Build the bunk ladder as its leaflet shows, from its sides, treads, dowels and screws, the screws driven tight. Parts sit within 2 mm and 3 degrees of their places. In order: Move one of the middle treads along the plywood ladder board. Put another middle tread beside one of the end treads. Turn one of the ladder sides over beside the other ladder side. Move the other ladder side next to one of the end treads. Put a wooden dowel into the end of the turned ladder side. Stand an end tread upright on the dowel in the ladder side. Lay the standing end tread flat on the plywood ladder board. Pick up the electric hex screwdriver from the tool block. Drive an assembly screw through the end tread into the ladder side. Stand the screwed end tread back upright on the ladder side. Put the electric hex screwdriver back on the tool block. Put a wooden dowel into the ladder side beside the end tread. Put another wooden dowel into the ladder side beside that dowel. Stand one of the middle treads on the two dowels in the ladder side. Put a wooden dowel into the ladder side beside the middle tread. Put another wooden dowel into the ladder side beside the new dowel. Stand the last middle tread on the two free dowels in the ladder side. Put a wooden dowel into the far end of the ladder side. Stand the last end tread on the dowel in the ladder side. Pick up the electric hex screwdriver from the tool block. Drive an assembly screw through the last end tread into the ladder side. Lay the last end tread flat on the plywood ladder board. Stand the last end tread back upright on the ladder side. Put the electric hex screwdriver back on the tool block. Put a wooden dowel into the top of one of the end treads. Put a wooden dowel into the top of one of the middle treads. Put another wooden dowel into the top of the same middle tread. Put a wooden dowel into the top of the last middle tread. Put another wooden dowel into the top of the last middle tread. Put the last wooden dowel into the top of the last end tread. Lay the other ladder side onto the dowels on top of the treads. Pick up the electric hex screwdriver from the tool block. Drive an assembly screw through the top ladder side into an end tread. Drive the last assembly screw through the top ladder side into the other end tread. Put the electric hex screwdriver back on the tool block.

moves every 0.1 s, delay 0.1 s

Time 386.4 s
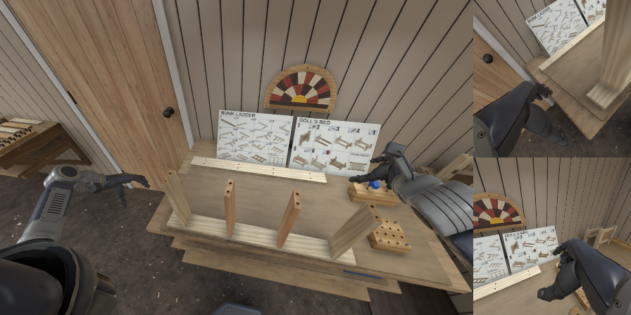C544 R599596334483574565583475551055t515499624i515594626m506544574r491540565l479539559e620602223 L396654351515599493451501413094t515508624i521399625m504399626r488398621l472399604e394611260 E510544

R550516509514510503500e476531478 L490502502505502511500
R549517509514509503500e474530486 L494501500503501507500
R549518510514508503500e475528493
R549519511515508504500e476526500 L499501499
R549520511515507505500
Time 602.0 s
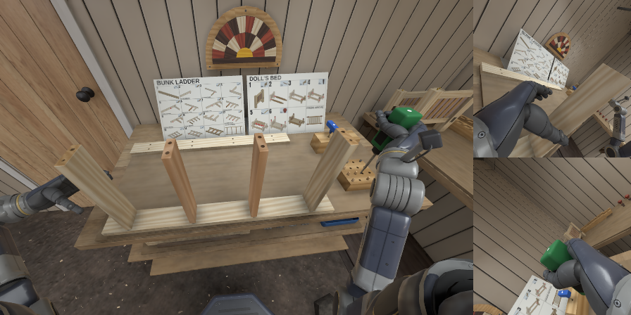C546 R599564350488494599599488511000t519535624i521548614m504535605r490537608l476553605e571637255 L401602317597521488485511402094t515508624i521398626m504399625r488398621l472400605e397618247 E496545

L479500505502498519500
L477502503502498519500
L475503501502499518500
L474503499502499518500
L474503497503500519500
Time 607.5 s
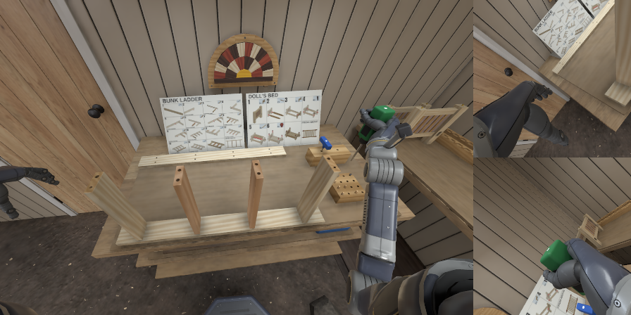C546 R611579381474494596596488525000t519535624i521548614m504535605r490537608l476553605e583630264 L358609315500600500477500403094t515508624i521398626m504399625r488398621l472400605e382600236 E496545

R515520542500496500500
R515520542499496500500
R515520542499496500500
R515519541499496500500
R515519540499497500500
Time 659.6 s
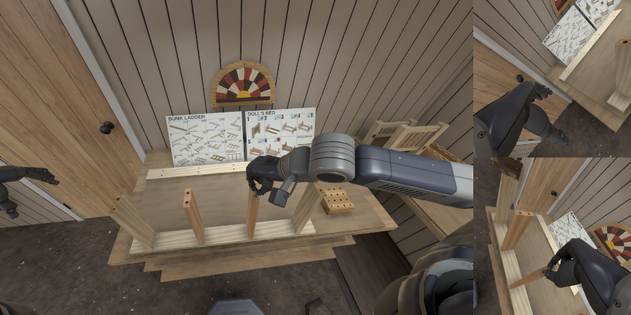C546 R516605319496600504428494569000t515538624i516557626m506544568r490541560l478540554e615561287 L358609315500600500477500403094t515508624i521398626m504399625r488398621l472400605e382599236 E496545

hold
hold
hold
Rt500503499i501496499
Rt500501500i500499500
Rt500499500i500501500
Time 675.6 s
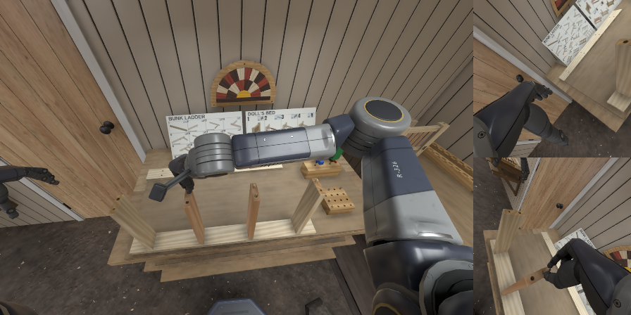C546 R465606322494600504428493569004t516532625i516558626m507544565r490543558l478541552e566552317 L358609315500600500477500403094t515508624i521398626m504399625r488398621l472400605e382599236 E496545

Rt499499499m500497505r500499503l501497503
Ri500501500m500498504r500497504l501498503
Rm500500502l501498503
Rm500500502r500498503l500500502
Ri500499500r500500502l500500502
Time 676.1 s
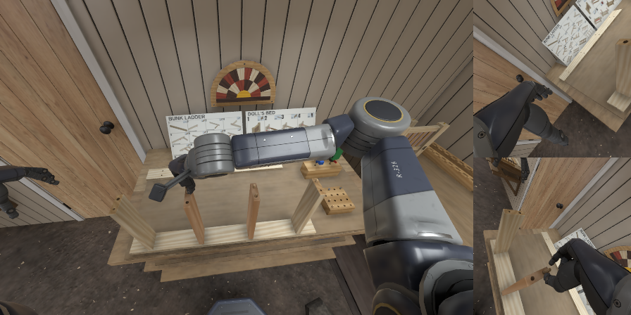C546 R465606322494600504428493569008t515530624i515564626m507542571r490539563l479538557e566552317 L358609315500600500477500403094t515508624i521398626m504399625r488398621l472400605e382599236 E496545

Rm500500502
Rr500501501l500500502
R501497499m500501501r500501501
R501494499r500501501l500501501
R501492499499500498500m499501501r500500501
R501491500497500494500
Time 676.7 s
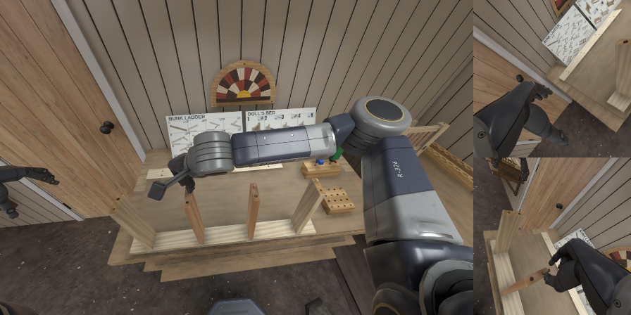C546 R465604322495600503428494569008t515530624i516563626m507542573r490540565l478539559e565551317 L358609315500600500477500403094t515508624i521398626m504399625r488398621l472400605e382599236 E496545

R498493501497500494500m500501501e489490500
R496497503m500501501
R496499504
R496500505
R497503503
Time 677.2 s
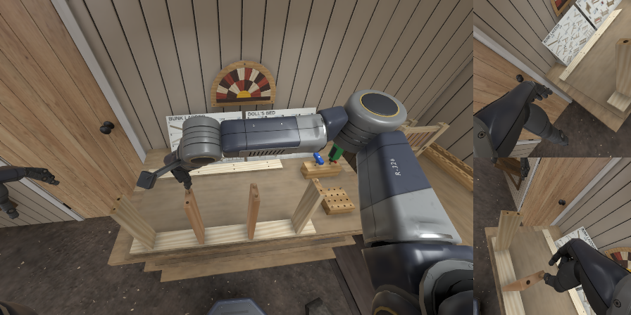C546 R463602324500600500427500569008t515530624i516563626m506543574r490540566l478539559e561549318 L358609315500600500477500403094t515508624i521398626m504399625r488398621l472400605e383599236 E496545

R499507500
R501510498
R502512497
R502515497t501500501
R502518498
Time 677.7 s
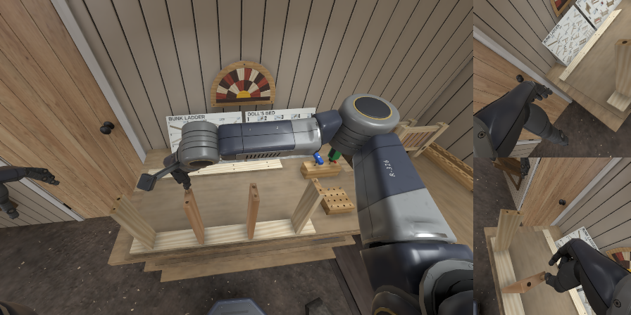C546 R462606324500600501427499569006t513533623i516563626m506543574r490540566l478539559e560551319 L358609316500600500477500403094t515508624i521398626m504399625r488398621l472400605e382600237 E496545

R502520498t503498502e499507501
R502522498t504496502e499507501
R502522499
Rt506494503
Rt507493504
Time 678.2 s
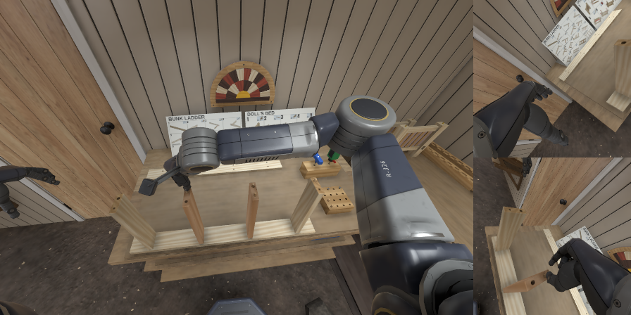C545 R461608324500600501427499568004t511535623i516563626m506543574r490540566l478539559e559552320 L358609316500600500477500403094t515508624i521398626m504399625r488398621l472400605e381600237 E496545

Rt508492504
Rt509490504
hold
Rt510489503
Rt510488503
R502516499t511488503
R502511499t511488503
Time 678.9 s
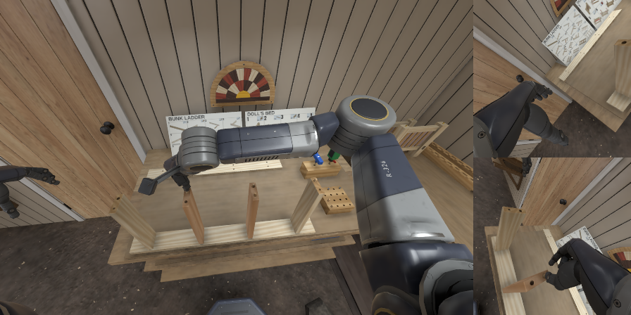C546 R461607324500600501427499569005t513533624i516563626m506543574r490540566l478539559e559551319 L358609316500600500477500403094t515508624i521398626m504399625r488398621l472400605e382599237 E496545

R503501499499500500500t511487502
R505491499
R515488503500500501500e517494497
R528489509500500501500t494505499e529495495
R539498516499500501500t492508499e540503493 L503498497500500501500
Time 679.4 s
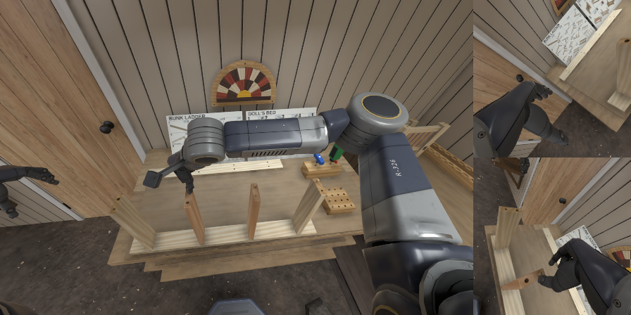C546 R469603326500600499427501569017t523522626i516563626m506543574r490540566l478539559e567549317 L359609315501600500477500403094t515508624i521398626m504399625r488398621l472400605e383599236 E496545

R546505522498500501500t492508499e545510490
R548510526498499501500t496505499e547515487
R548511526498499501500e544516484
R547512525498499501500e542515481
R547512523499498501500
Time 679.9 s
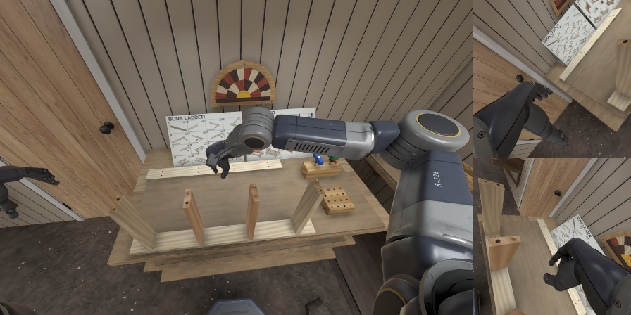C546 R493608339498600496426502568008t515530625i516563626m506543574r490540566l478539559e591556309 L358609315500600500477500403094t515508624i521398626m504399625r488398621l472400605e382599235 E496545

R548513522499498501500
R549514521499499501500e531520478
R549514520499499501500e525517479
R549515519499498501500e523516478
R549517517
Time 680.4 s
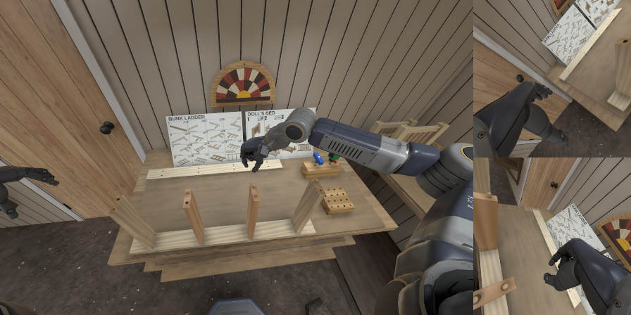C546 R518616351496600493424501565008t515530625i516563626m506543574r490540566l478539559e607566297 L358609315500600500477500403094t515508624i521398626m504399625r488398621l472400605e382599236 E496545

R549516516499498500500
R549518513499498500500
R549518512e512516481 L501499499
R549519510500499500500e509514484
R550520509499499500500e507515485
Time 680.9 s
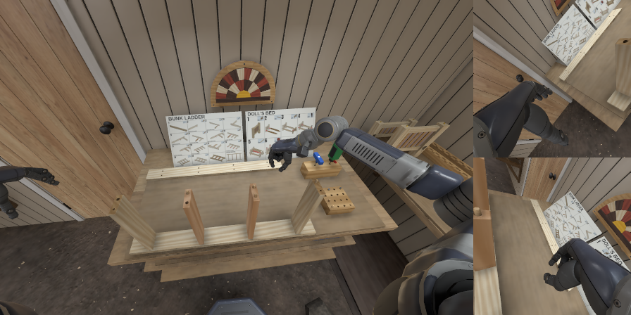C546 R545626359496600492423502563008t515530625i516563626m506543574r490540566l478539559e615577286 L358609315500600500477500403094t515508624i521398626m504399625r488398621l472400605e382599236 E496545

R549521507e505515487
R549521506e504513488
R548523503e503513489
R548524502e502512490
R547525500500501499500
